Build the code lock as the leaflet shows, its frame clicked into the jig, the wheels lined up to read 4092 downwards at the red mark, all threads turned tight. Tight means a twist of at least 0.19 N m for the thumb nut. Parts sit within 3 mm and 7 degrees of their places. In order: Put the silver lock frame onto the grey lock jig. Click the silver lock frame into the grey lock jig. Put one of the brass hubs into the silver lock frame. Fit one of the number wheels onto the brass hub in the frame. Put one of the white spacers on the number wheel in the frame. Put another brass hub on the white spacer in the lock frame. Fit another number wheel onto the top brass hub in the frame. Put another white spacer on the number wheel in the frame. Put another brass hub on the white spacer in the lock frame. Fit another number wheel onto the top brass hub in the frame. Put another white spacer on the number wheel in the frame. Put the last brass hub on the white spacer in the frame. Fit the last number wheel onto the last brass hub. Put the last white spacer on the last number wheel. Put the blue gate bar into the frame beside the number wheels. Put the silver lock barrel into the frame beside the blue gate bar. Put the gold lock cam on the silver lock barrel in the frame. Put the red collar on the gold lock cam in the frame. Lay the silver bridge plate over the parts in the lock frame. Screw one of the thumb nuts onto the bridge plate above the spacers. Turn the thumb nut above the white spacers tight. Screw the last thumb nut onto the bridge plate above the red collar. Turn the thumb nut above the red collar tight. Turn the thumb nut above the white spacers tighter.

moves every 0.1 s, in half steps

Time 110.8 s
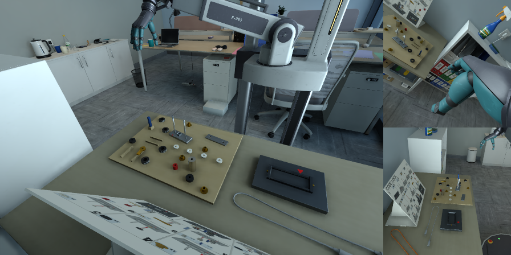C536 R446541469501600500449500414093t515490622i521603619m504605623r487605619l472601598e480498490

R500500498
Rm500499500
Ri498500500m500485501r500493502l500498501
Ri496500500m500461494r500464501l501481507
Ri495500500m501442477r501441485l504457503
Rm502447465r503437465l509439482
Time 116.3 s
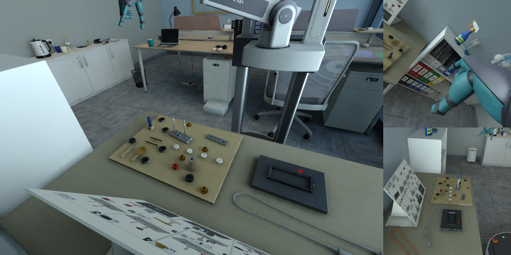C536 R432520469478597497441484421065t515490622i516603619m506537587r491531579l482532570e481482493

R525514454498522496500t500509500i500493502
R540542425496538494500t500510500i499491503
R553560404496548494500t500513502i500489503m500499498r500499498l501500499
R556566397496552494500t500501500i500505499m500499500r500500499l500500501
R558566397495552492500t500501500i500505499l500500501
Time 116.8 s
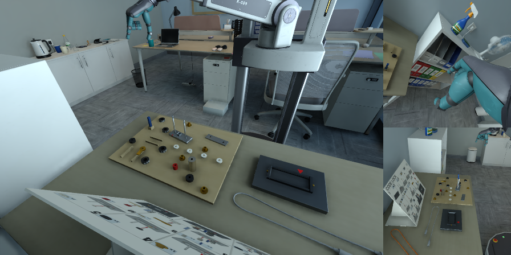C536 R443531449482598500416485447045t515504623i516592622m506536586r491531578l482532570e497492470

R558566397495552492500t500498499i500503499m500500501
R556568395495552492500i500496501
R556568395495552492500t501523499i501475503m500499498r500499497l501500498
R554566398493554492500t500500499i500503499m500501500r500500499l501500500
R554566398493554492500t500497500i500504499
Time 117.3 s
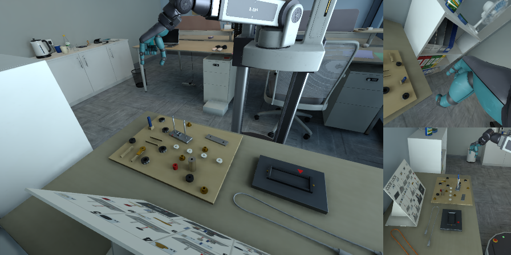C536 R459550421490599503401490495031t516514622i516584623m506536586r491531577l482532569e513506438

R556568397495552492500i499509499m500501501r500500501
R554568398495552490500t500498500i500497501
R554568398493554490500t500498500i500498501
R554566400493552490500
R551562408495548490500
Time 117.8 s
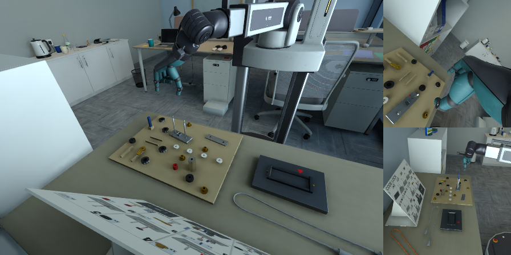C536 R474567396497600501408497539045t515503622i515591622m506537587r491531579l482532570e520519403

R544556418495542492500
R526548448498528494500
R510538477498512494500
R502522494
R498506500500500498500
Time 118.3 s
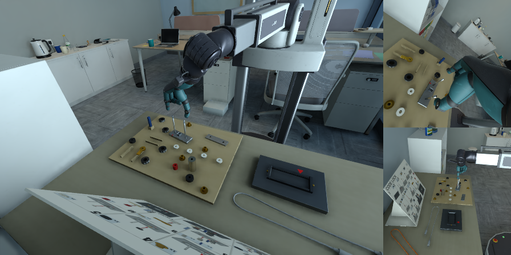C536 R482580382501600499422502562047t515502622i516592622m506537587r491531579l482532570e521527388

hold
hold
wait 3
R498502500
hold
R498500500
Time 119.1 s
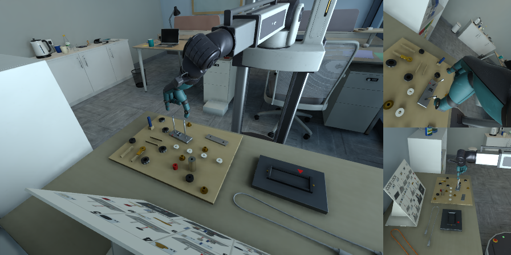C536 R482580382502600499421502562047t515502622i516592622m506537587r491531579l482532570e520527388

hold
hold
R502512500
R504526500
R502532500
R500532500t500501499i500498500
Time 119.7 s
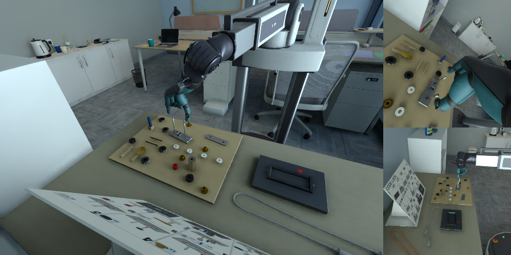C536 R483585382502600499421502562047t515502622i516592622m506537587r491531579l482532570e521531388

R500530500t500504500i500495501
R500526498t500508500i500492501
R500514498t500510500i500492501
R498504500t500509500
Rt499500500i500494500r500500499
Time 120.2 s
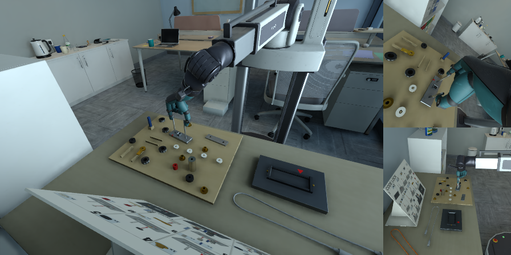C536 R483590382502600499421502562036t515510622i516585623m506537587r491531579l482532570e521535388

Rt500502500i500489500m500499498r500499497l500500499
Rt500509499i500484500m500498496r500499496l501499496
Rt501514499i501484500m500498496r500499496l502499496
Rt501517498i501483499m500498496r500499496l502500496
R500502498t501518498m500498496r500499496l502500496
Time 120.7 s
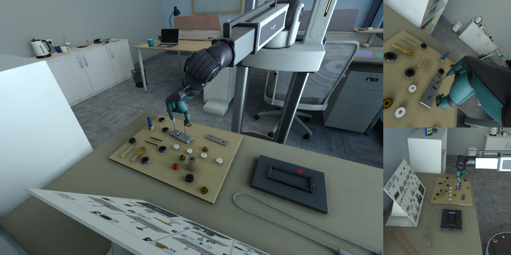C536 R483590382502600499421502562034t515508622i515580623m507534583r492530575l483531566e521535388

Rm500498496r500499496l501499496
Rt501516498i501483499m500499496r500499496l501499496
R500498498m500499496r500499496l500499496
R500486498m500499496r500499496
R504474496500494500500i502482499m500499496r500499496l500500498
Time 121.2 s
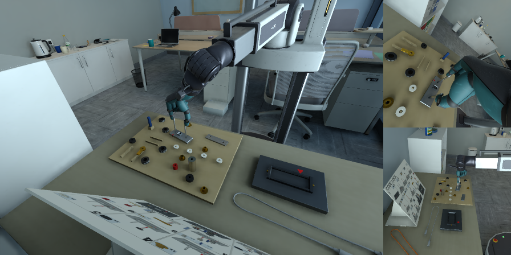C536 R483589382502600499421502562033t515509622i515581623m507533577r492529570l484530560e521534388

R523474484500472500500m500499496r500499496l500501498
R544482471500448500500
R559490461500430500500t500516498m500500497r500500497
R567496455500420500500
R569498455500416500500
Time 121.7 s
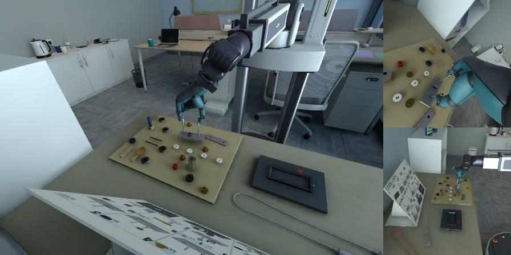C536 R495584374502600501401502516033t515509623i515580623m507532572r492528566l483531557e535531394

R569498453498416500500m500501498r500501498l501500500
R569498453498416500500
R569498455498416500500
R569498455498416498500
R569498453498416498500
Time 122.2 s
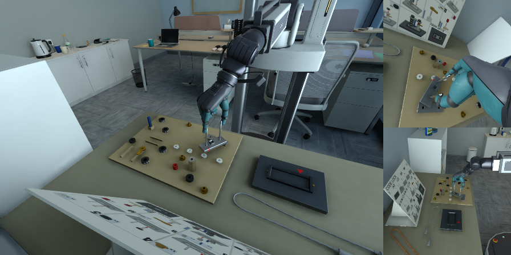C536 R515584361501600503420502441033t515508623i515580623m507533570r492529565l484531557e546530401

R569498453498416498500
R569498453498416498500
R568496451498416498500
R569496453500416496500
R569498453500416496500
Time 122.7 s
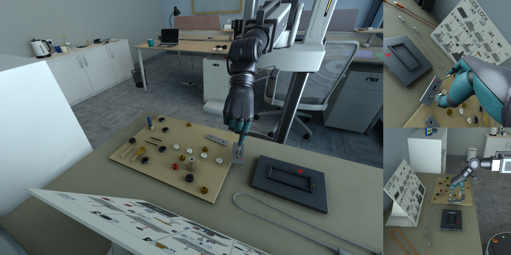C536 R532584350499600503478503403033t515508623i515580623m507533570r492529565l484531557e546529397

R569498453498416496500
R568498451498416496500
R569496453500416496500
R569496453500416498500
R567496453500418498500
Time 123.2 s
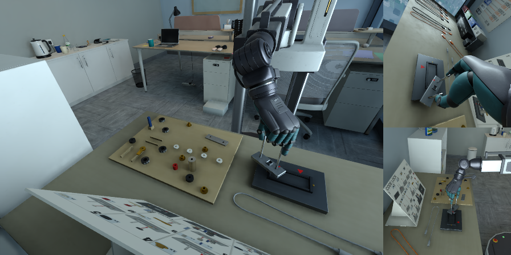C536 R553583336497600502560503420033t515508623i515580623m507533570r492529565l484531557e545529378

R559498457502426496500
R548500466502440496500
R529508480500462498500
R513516491500482498500
R504512496
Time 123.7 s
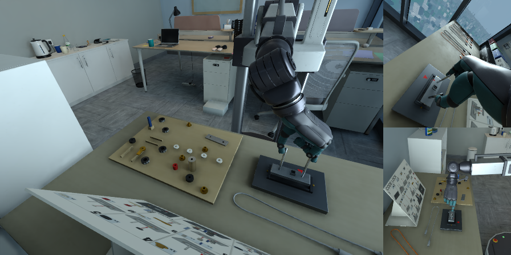C536 R564585329498600501590503456033t515508623i515580623m507533570r492529565l484531557e547531361

R498504498
hold
hold
R500498500500498498500
R502498502500496498500
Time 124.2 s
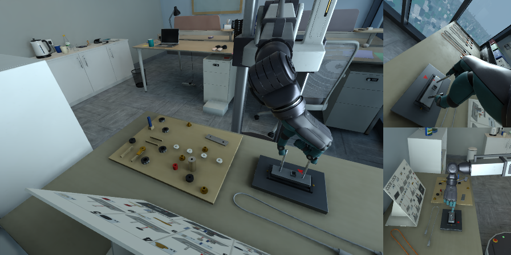C536 R565585328499600501590502456033t515508623i515580623m507533570r492529565l484531557e547532360

R500498502
hold
hold
R498500500
R498502498
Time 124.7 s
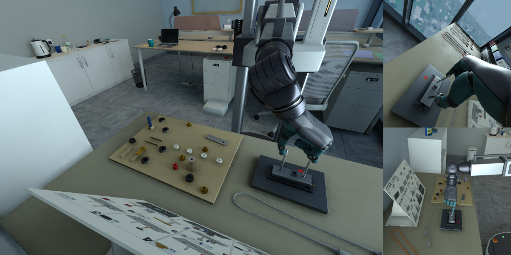C536 R565585329499600501590501457033t515508623i515580623m507533570r492529565l484531557e547532360

R498504498
R498506500
R498506500
R498504500
R498502500
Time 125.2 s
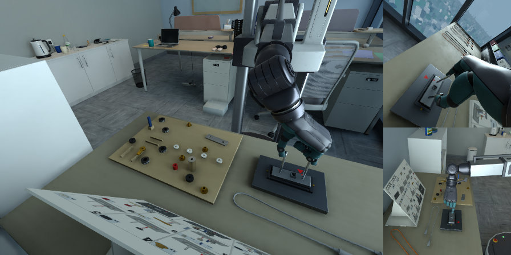C536 R565587329499600501590501457033t515508623i515580623m507533570r492529565l484531557e547533360

hold
Rt499516498r500500498
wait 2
R498500500
R498502500t500511499i501488500
Rt500504500i500496500r500500499
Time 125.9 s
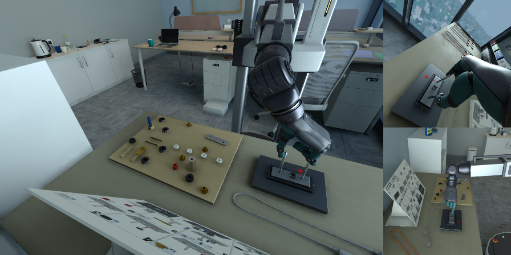C536 R565587329499600501590501457033t515508623i515581623m507533570r492528565l484531556e547534360

Rt500499500i500501500r500500501
Rr499500500
R498500500i500501500r500500499
Rt500499500r500500499
Rt500497500i500502500
Rt500495499i500507499m500500505r500500503l500499503
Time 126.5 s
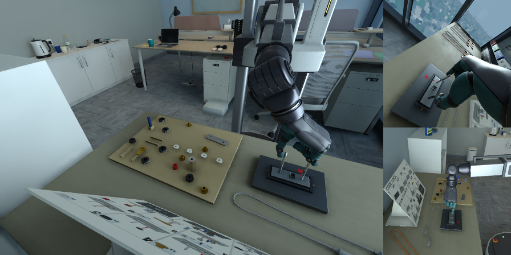C536 R565587329499600501590501457037t515505623i515583623m507533570r492528565l484531557e547534360

Rt500498499i500508499m500501511r499501506l499500508
Rt500500499m500501511l499500507
Rt500502500i500502500m500503510l499502510
Rm500503507r500501503
Rr500501503
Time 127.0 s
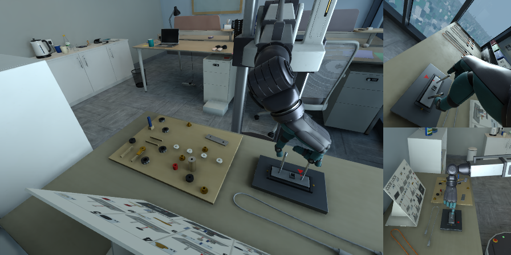C536 R565587329499600501590501457044t515504622i515590622m507535583r492530573l482531566e547534360

Rm499501503r500501503l500501504
Rr499501503
R498498500
R498488500
R498478500r500500501
R498472500
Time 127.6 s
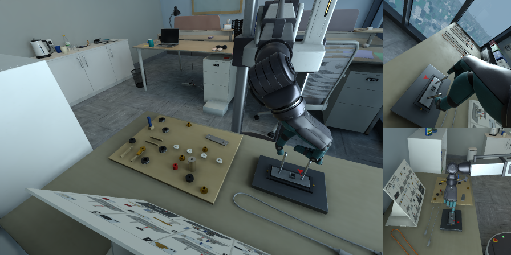C536 R565585329499600501590501457044t515504622i515590622m506536586r491531578l481532570e547531360

R498472500t500501500i500498500
R498482502500502500500t500504500i500495501
R496494502500506502500t500508500i500492501
Rt500510500i500490501
Rt500509500i500491500
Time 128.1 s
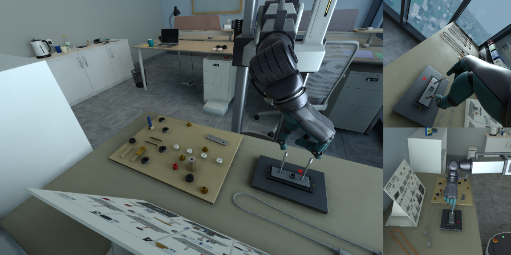C536 R564581329498600501589502455033t515511622i515583623m506536586r491531578l481532570e547528361

R498500500i499497500
Rt500504500i499498500
Rt500504500i499497500
Rt501496500i501494500r500500499l501500500
Rt500496500i500504500l501500501
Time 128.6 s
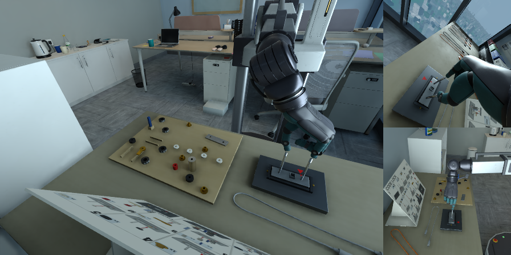C536 R564581329498600501589502455023t515518622i515576623m506536586r491531578l481532570e547528361

Rt500499500i500502500
Rt500504500i499500500
Rt500505500i500499500
hold
hold
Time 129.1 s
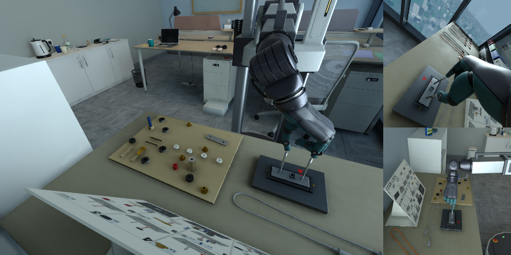C536 R564581329498600501589502455022t515519622i515577623m506536586r491531578l482532571e547528361

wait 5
Rt500496500
Rt500498500i500504500
R498504500t500503499i500499500m501500499r500500498l501500499
R498510500t500501500i500502500m500500501r500500499l500501500
R498514500t500502500i499500500r500501500
R498512500r500500501
R498514500i500501500
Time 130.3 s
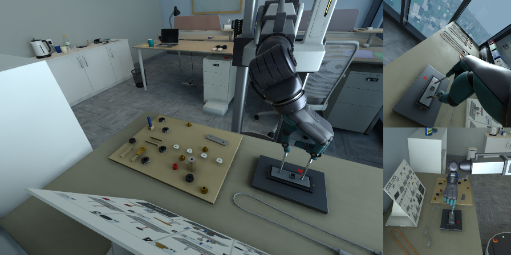C536 R564583329498600501589503455023t515520622i515579623m506536587r491532578l481533570e547529361

R498518498500500498500
R498522498
R498526498t501502500i500502500m500500499r500500499
Rt501505500i500496500m500499497r500499497l501499498
Rm501498496r500499496l501499496
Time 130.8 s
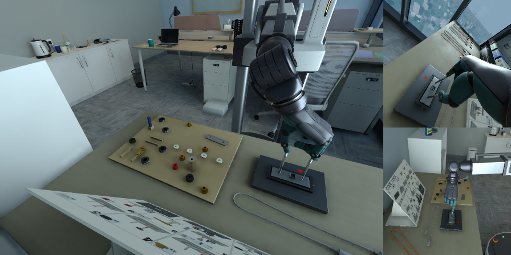C536 R564583329497600502589503455024t514520620i515582623m506536586r491531578l482532570e548530361

R498524496m501498496r500499496l502499496
R498524496500500496500m501498496r500499496l501499496
Rm500499496r500499496l501499496
R498524498m500499496r500499496l501500497
R498522498
R498514498m500500497r500500497
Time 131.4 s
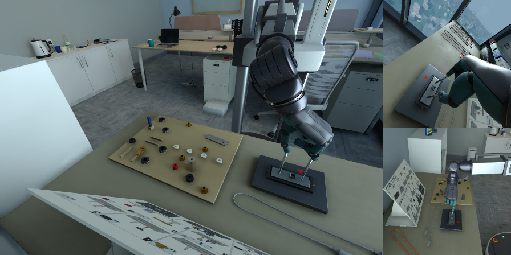C536 R564583329497600502589504455022t514520620i515581623m507533579r492530572l483531563e548530360

R498504498
R498494498
R498486500t501507499i501494500m500500499r500500497
R498488500t501505499i501493500m500500498r500500496l501500499
R498494500t500493501i500501500m499503510r499502507l499501508
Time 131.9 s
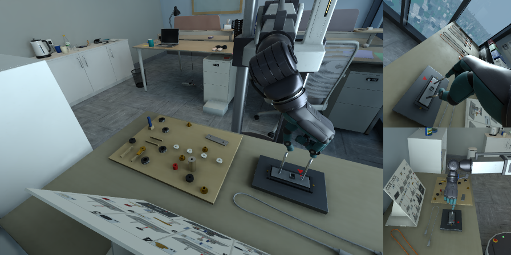C536 R564581329498600502589502455014t516526621i516576623m507533577r492530570l483531562e547528361

Ri499502500
hold
Rm500501503r500500502
hold
Rt500502500i500504500
Rt500502500i500501500
hold
Ri500499500
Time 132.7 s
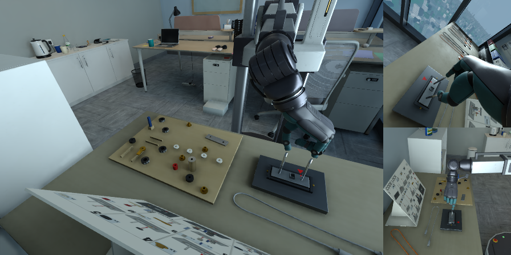C536 R564581329499600502589502455022t515520622i515578623m506536587r491531578l482532570e547528361

R498502500
R498506500i500499500
R498512500
R498516500
R498514500
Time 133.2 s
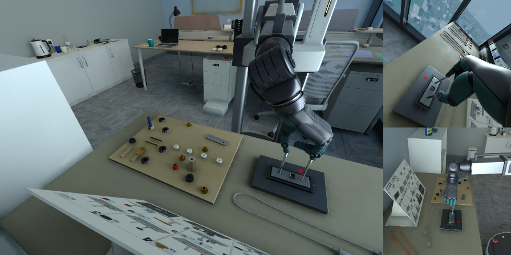C536 R564583329499600502589502455023t515519622i515578623m506536587r491531578l482532570e547530361

R498514500t500499500
R498520498
R498524498t500503500
R498530498t501508499i501496500m500499497r500499496l501500498
R498530498t501512499i501491500m500498496l502499496
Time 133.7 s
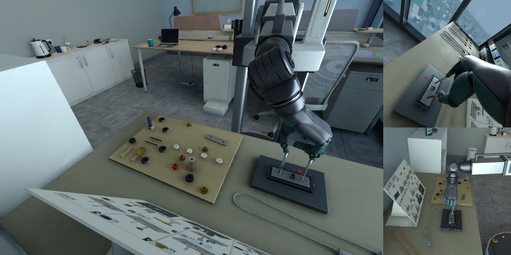C536 R564583329499600501589502455022t514519621i515578623m506536586r491531578l482532569e547530361

Rm500498496r500499496
Rm500498496r500499496l502499496
Rt501510499i501494500m500498496r500499496l501499496
Rt501507500i501498500m500499496r500499496
Rt501505500i501500500m500499496r500499496l501500497
Rt501504500i500501500l500500499
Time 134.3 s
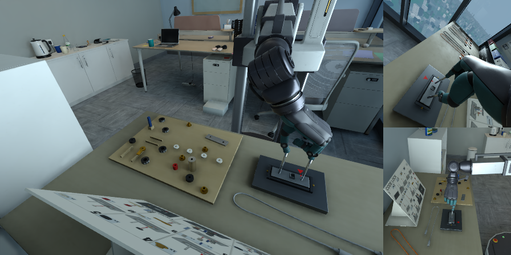C536 R564583329499600501589502455020t514520621i515575623m506533579r491529571l483530562e547530361

R500522498t501503501i500501500m500500499l500501501
R500510498t501500501m500501503r500501503l500500503
R500496498t501498501i500502500r500500504l499501507
R500486498m500501503r500500505l499501506
R498486500m500501503r500501503
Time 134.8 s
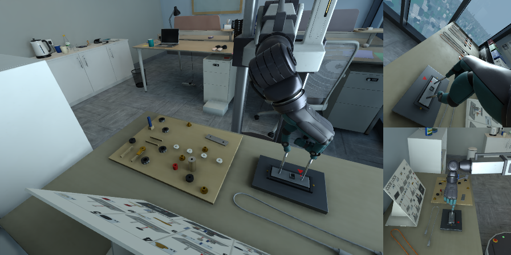C536 R564582329499600502589502455022t515518622i515577623m506534581r492529575l482531566e547529361

Rm500501503r500501502l500501502
R498498500m500501503l500501502
Rm500501503r500501502l500501502
Rm500501503l500501502
Rm500501503
Rm500501502l500500501
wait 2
